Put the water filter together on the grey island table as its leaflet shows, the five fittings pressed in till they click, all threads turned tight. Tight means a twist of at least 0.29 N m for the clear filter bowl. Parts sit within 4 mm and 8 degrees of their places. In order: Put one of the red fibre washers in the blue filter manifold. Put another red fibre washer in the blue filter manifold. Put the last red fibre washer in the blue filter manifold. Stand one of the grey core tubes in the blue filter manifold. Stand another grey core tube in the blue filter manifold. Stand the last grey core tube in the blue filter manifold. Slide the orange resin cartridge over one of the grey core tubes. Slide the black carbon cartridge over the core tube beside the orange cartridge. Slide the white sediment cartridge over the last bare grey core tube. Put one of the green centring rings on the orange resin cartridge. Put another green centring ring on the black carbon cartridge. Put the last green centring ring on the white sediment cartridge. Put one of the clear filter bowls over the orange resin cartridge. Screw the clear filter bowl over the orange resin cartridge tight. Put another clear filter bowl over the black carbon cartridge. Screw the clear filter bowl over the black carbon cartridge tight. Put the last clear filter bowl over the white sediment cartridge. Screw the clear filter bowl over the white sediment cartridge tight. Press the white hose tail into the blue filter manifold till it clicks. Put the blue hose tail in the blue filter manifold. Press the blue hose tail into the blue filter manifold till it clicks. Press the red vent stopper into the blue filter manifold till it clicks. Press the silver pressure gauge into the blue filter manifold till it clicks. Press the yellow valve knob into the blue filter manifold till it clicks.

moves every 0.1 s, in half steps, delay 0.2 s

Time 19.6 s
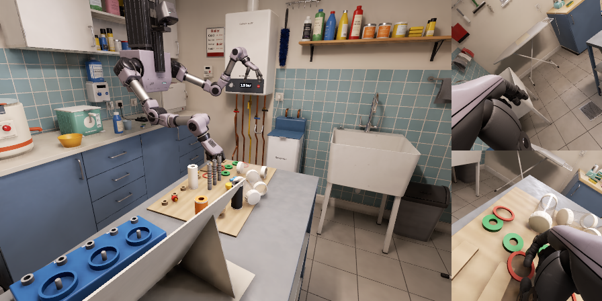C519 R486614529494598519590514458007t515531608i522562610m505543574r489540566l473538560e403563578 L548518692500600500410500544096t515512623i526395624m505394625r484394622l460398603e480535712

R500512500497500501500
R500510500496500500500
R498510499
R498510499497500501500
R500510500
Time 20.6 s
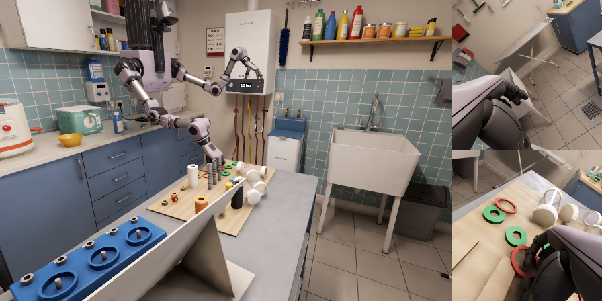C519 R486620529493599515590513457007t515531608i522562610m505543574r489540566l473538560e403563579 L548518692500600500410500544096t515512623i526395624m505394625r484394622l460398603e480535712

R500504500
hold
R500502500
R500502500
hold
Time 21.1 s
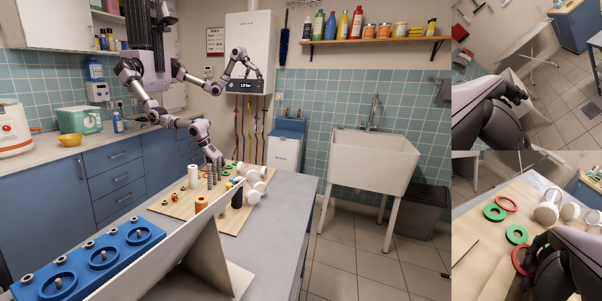C519 R486621529493599515590513457007t515531608i522562610m505543574r489540566l473538560e403563579 L548518692500600500410500544096t515512623i526395624m505394625r484394622l460398603e480535712

R500502500
R500502500
R500502500
Rt500503500i500498500
Rt500506500i499495500
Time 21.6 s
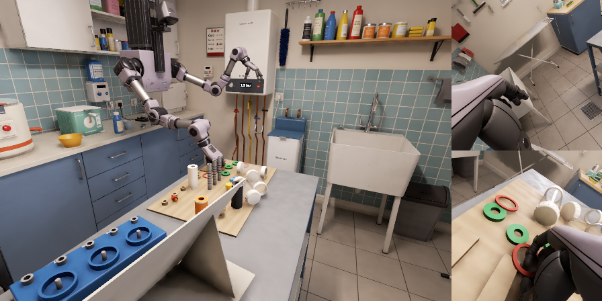C519 R486621529493599515590513457007t515531608i522562610m505543574r489540566l473538560e403563579 L548518692500600500410500544096t515512623i526395624m505394625r484394622l460398603e480535712

hold
Ri499495500
Rt500502500i499495500
Rt500502500i499495500
Rt500498500i500499499
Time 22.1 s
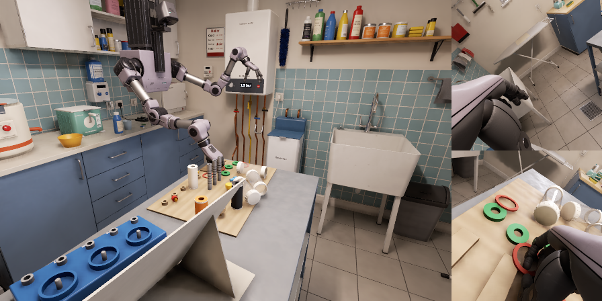C519 R486622529493599515590513457000t515537608i522556610m505543574r489540566l473538560e403563579 L548518692500600500410500544096t515512623i526395624m505394625r484394622l460398603e480535712

Rt501501499i500498498m500500499r500500499l500500499
Rt502504497i500496497m500500497r500500497l500500497
Ri500497498
Rt501505498i500496498m500500497r500500497
Rm500500497r500500497l500500498
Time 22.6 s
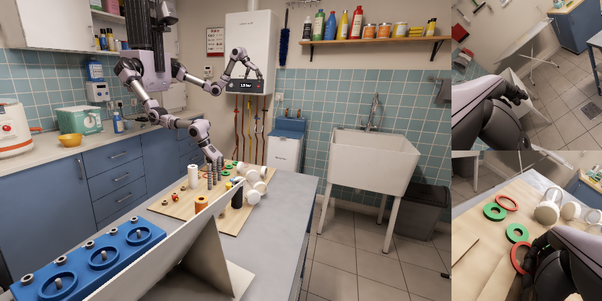C519 R486622529493599515590513457000t516537608i521553609m505544572r489540564l473538558e403563579 L548518692500600500410500544096t515512623i526395624m505394625r484394622l460398603e480535712

Rm500500497l500500498
Rm500500497r500500497l500500498
Rm500500497r500501497l500500498
R500498500
R500486500m500500497r500501498l500501498
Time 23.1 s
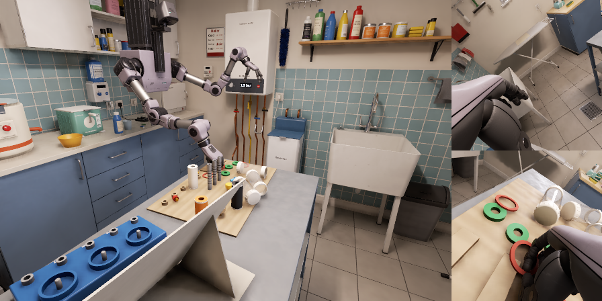C519 R486622529493599515590513457000t515538608i521553609m505544568r489540560l473538555e403563579 L548518692500600500410500544096t515512623i526395624m505394625r484394622l460398603e480535712

R500470500
R500444500m500501497r500501498l500501498
R500418500
R501398498
R497390497r500501499l500501499
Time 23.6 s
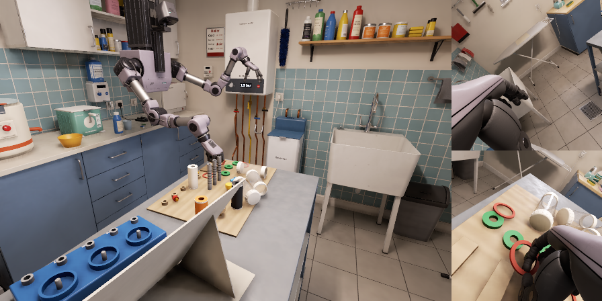C519 R486613529493599515590513457000t515538608i521553609m505544564r488542557l473539552e403564579 L548518693500600500410500544096t515512623i526395624m505394625r484394622l460398603e480535712

R488392483503502499500
R474404466503502497500
R459430441505504494500
R445454424506506492500
R439480419509506491500
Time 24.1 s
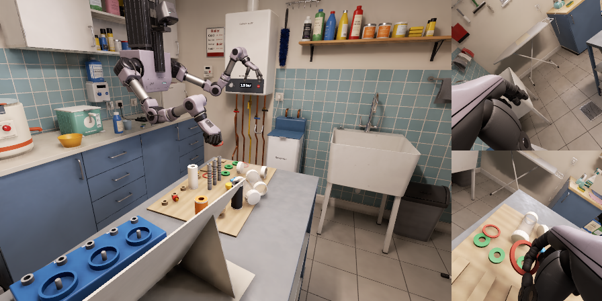C519 R483586524496599516589511456000t515538608i521553609m505545563r488543555l472540551e403561575 L548518693500600500410500544096t515512623i526395624m505394625r484394622l460398603e480535712

R441492422509506491500
R458500443506504492500
R474500466503504495500
R488500483
hold
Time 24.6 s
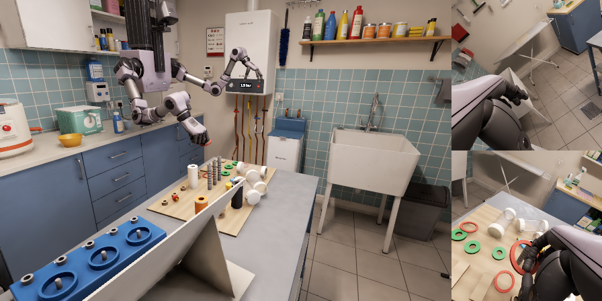C519 R469582506504598521588507452000t515538608i521553609m505545563r488543555l472540551e389560558 L548518692500600500410500544096t515512623i526395624m505394625r484394622l460398603e480535712

hold
hold
B501498500
B503493499
B506485497
B509476495
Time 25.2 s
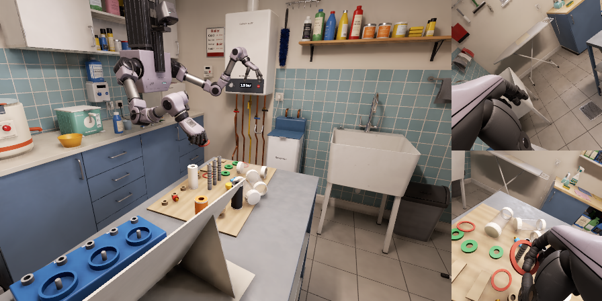C519 R469583505505598521587507452000t515538608i521553609m505545563r488543555l472540551e387560556 L548518692500600500410500544096t515512623i526395624m505394625r484394622l460398603e480535712

B511468494
B514461493
B517455492
B520449490
B521444489
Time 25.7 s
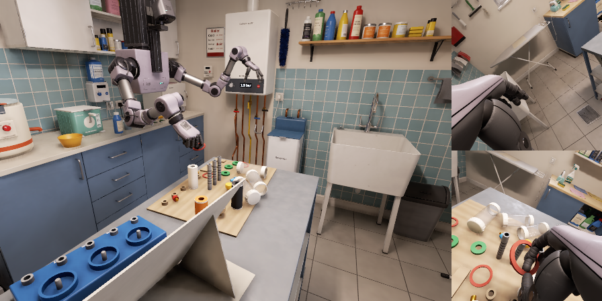C519 R464582489505598521586506450000t515538608i521553609m505545563r488543555l472540551e384560542 L547518675500600500411500546096t515512623i526395624m505394625r484394622l460398603e480535696

B522440488
B523436488
B525433488
B526432487
B525433487
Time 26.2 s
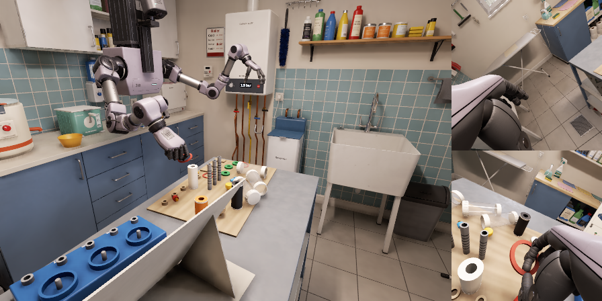C519 R454583454506598521584506447000t515538608i521553609m505545563r488543555l472540551e376560510 L544518636500600500413500549096t515512623i526395624m505394625r484394622l460398603e478535660

B525432487
B525433488
B524437488
B522440489
B520445489
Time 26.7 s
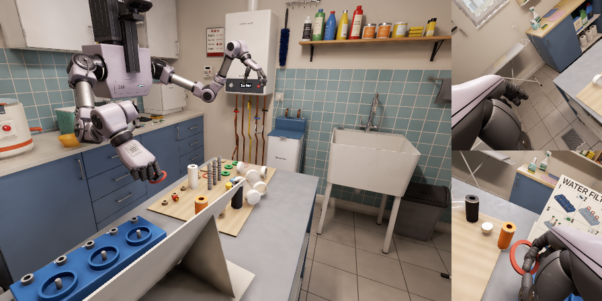C519 R440582412507598521582506443000t515538608i521553609m505545563r488543555l472540551e364560472 L538518590500600500415500553096t515512623i526395624m505394625r484394622l460398603e473535616

B519451490
B517455491
B514463493
B511470495
B509478496
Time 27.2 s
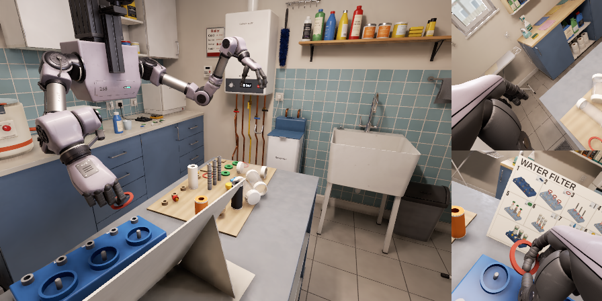C519 R427582379508598520580506440000t515538608i521553609m505545563r488543555l472540551e354560442 L532518553500600500417500556096t515512623i526395624m505394625r484394622l460398603e468535582

B506485497
hold
hold
hold
hold
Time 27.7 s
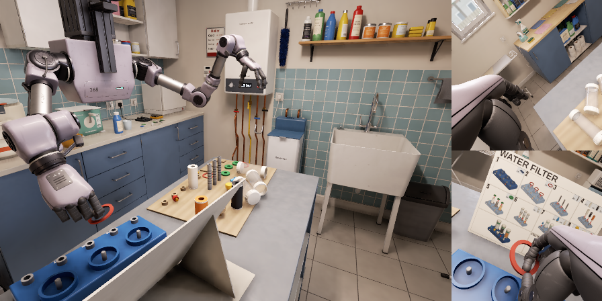C519 R422582367508598520579506439000t515538608i521553609m505545563r488543555l472540551e350560431 L529518540500600500418500557096t515512623i526395624m505394625r484394622l460398603e466535570

hold
hold
R493500492501500498500
R483500483502502496500
R467500467503504495500t500504498i500496499l500501500
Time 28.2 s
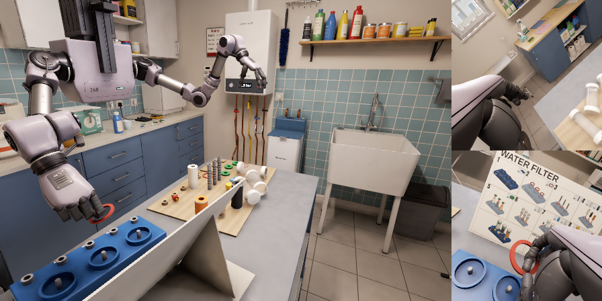C519 R422582368508598520579506439000t515538608i521553609m505545563r488543555l472540551e350560431 L529518540500600500418500557096t515512623i526395624m505394625r484394622l460398603e466535570

R455504455504504491500
R443514443505504489500
R438528438506506487500
R444550445503506488500
R459568459502504492500
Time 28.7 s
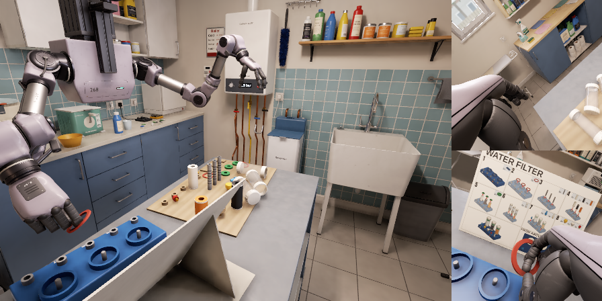C519 R413584358514596523577504437000t514538607i521552610m505545563r488543555l472540551e340557425 L529518540500600500418500557096t515512623i526395624m505394625r484394622l460398603e466535570

R475578477502504496500
R490568489501502498500
R496554498
R498534499
R500516500
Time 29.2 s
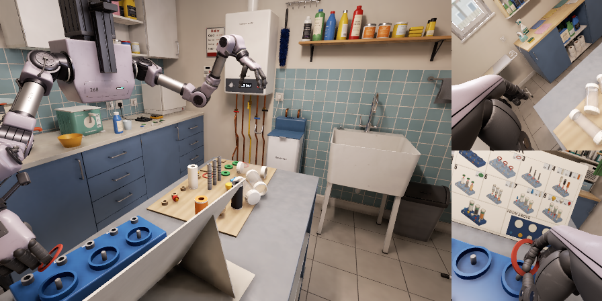C519 R404600349521594525575501434000t514538607i521552610m505545563r488543555l472540551e335556423 L529518540500600500418500557096t515512623i526395624m505394625r484394622l460398603e466535570

hold
hold
hold
hold
R500500500499500502500
R501500498499498506500
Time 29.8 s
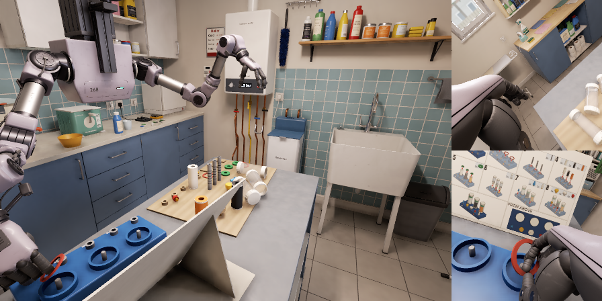C519 R404604349521595525575501434000t514538607i521552610m505545563r488543555l472540551e336556423 L529518540500600500418500557096t515512623i526395624m505394625r484394622l460398603e466535570

R503502497499496513500
R503506497499494522500
R503510497500494529500
R502510496500492533500t501505499i499496498
R502508496500492533500
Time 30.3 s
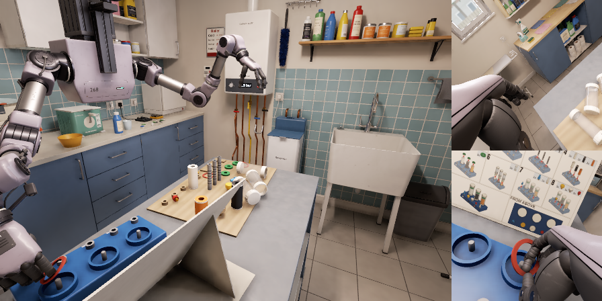C519 R404606348509596525577509437000t514538607i521552610m505545563r488543555l472540551e341554423 L529518540500600500418500557096t515512623i526395624m505394625r484394622l460398603e466535570

R503508497499492530500
R503510497498494523500
R503510499499496517500
R500510500499498511500
R499500502500500496500
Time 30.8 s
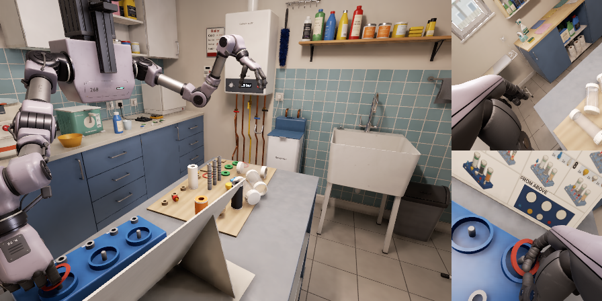C519 R403608347484596524576528441000t514539608i521552610m505545563r488543555l472540551e357543421 L529518540500600500418500557096t515512623i526395624m505394625r484394622l460398603e466535570

hold
Ri500495497
hold
hold
hold
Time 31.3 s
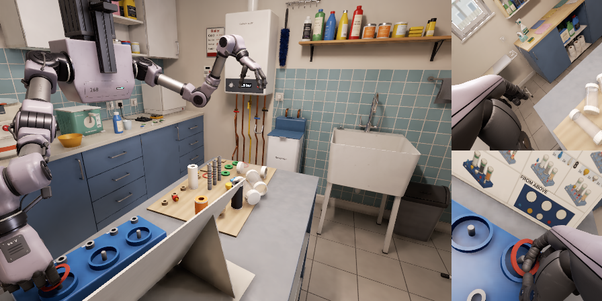C519 R403608347485596524576527441000t514539608i521552610m505545563r488543555l472540551e358543421 L529518540500600500418500557096t515512623i526395624m505394625r484394622l460398603e466535570

R499500502
R498500504
hold
Rt502503498i500496497
Rt501501499i500499499
Rt500499500i500501500
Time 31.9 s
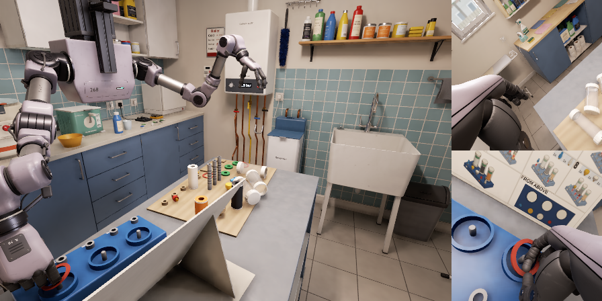C519 R403608348485596524576527441000t514539608i521552610m505545563r488543555l472540551e357544421 L529518540500600500418500557096t515512623i526395624m505394625r484394622l460398603e466535570

hold
Rt500499500i500501500
Rt500499500i500502500
Rt500496500i500504500
Ri501505500
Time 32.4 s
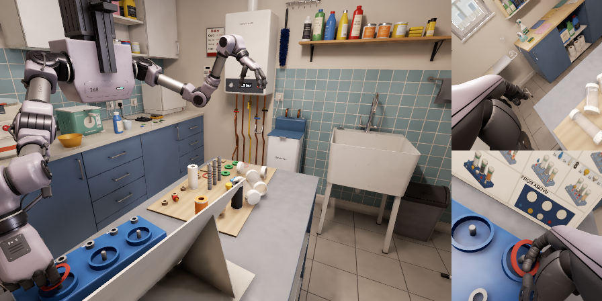C519 R403608348485596524576527441000t514538608i521553610m505545563r488543555l472540551e357544421 L529518540500600500418500557096t515512623i526395624m505394625r484394622l460398603e466535570

Rt500498500
Ri500504501
Rt500501500
hold
Rt500501500i500501501
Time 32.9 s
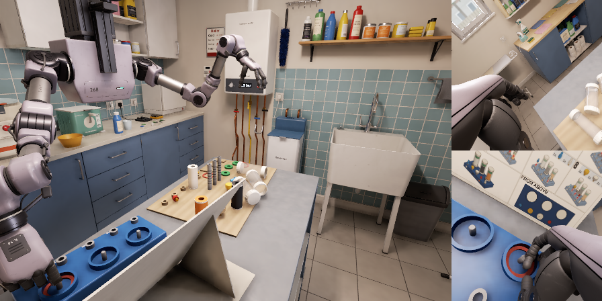C519 R403608348485596524576527441002t514535608i522559610m505545563r488543555l472540551e357544421 L529518540500600500418500557096t515512623i526395624m505394625r484394622l460398603e466535570

Ri500500501
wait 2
R500496500i500499500
R500488500
R498476499i500500499m500499502r500499502l500499502
R498466499t501500500m500499506r500498506l501498505
R498466499496502498500i500500499m500498507r500497507l501497505
R496472500492500494500m500499507r500498506l500498505
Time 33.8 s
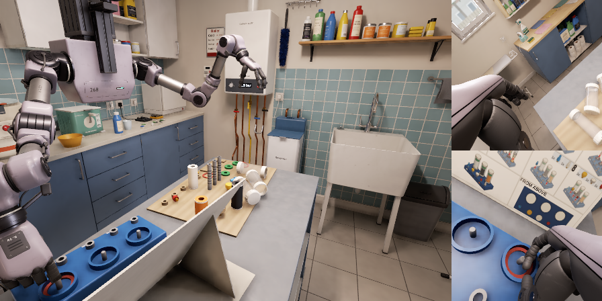C519 R403605348485596524576527441000t514536608i522558610m505544563r488543556l472540551e356544421 L529518540500600500418500557096t515512623i526395624m505394625r484394622l460398603e466535570

R491488505485500491500m500500505r500499505l500499504
R489494504478500485500m500501504l500500503
R489500504476500485500
R488500501478500485500
R494500504484500488500r500500501
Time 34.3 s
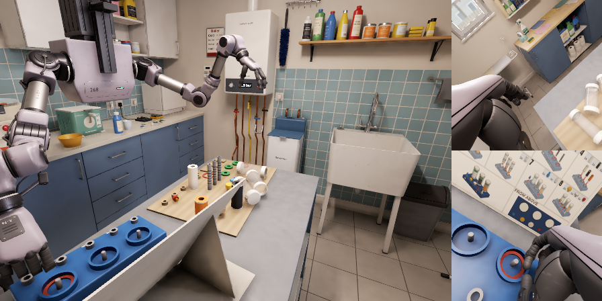C519 R402600348491599514577516439000t515536608i522558610m505543573r489540565l473537559e346554424 L529518540500600500418500557096t515512623i526395624m505394625r484394622l460398603e466535570

R495500502489500490500
hold
R500500500
hold
hold
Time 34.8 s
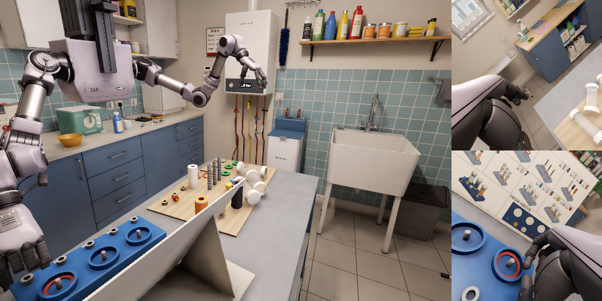C519 R400599348500600500578500438000t515536608i522558610m505543574r489540566l473537559e335561428 L529518540500600500418500557096t515512623i526395624m505394625r484394622l460398603e466535570

hold
R500492500
R500480500
R503460503500502500500
R510448511499504502500t500498500i500502500
R520448527499510502500t500496500i500504500
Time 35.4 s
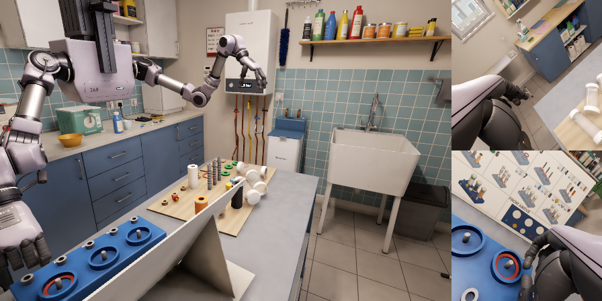C519 R400597348500600500578500437000t515536608i522558610m505543574r489540566l473537559e335561428 L529518540500600500418500557096t515512623i526395624m505394625r484394622l460398603e466535570

R534458546500518500500
R546474563500526500500
R554488574502528501500
R553498571502528501500
R547500561500524500500
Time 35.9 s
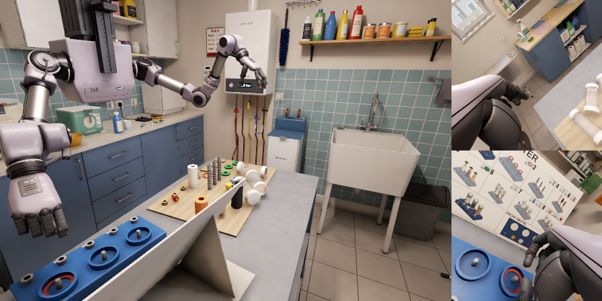C519 R408586359500600500568500426006t515532608i522562610m505543574r489540566l473537559e340564432 L529518540500600500418500557096t515512623i526395624m505394625r484394622l460398603e466535570

R533500544500518500500
R520500527500510500500
R509500513
R503500503502502501500
R500500500
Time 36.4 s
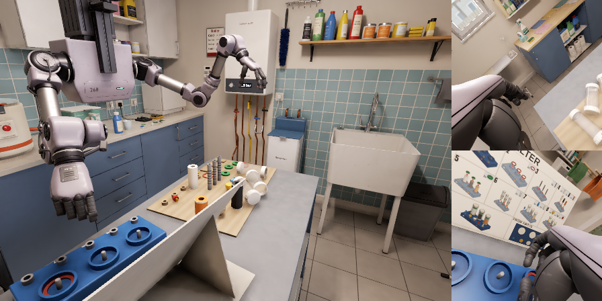C519 R418586371500600500555500416006t515532608i522562610m505543574r489540566l473537559e352569445 L529518540500600500418500557096t515512623i526395624m505394625r484394622l460398603e466535570

R501500498500500500500
hold
B500500501
B497502507
B492506518
